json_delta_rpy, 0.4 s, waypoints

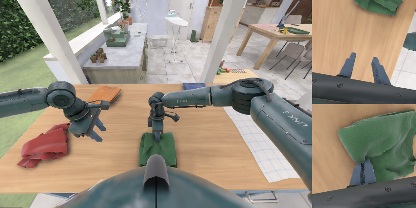R 407 -7 846, -26 0 -97, -97 -2 26, 5. L 355 223 964, 0 -18 -98, -100 -1 0, 38. Base. Head 0 45. Camera 111 0 1373, 71 0 -70, 0 -100 0

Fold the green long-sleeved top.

{"right": {"position": {"x": 26.7, "y": 0.7, "z": 8.5}, "rotation": {"roll": 0.4, "pitch": -0.4, "yaw": 0.0}, "grip": 0.03}, "left": {"position": {"x": -0.5, "y": -0.3, "z": 0.5}, "rotation": {"roll": -0.1, "pitch": -0.4, "yaw": -0.1}}, "head": {"pan": 0.0, "tilt": 0.9}}
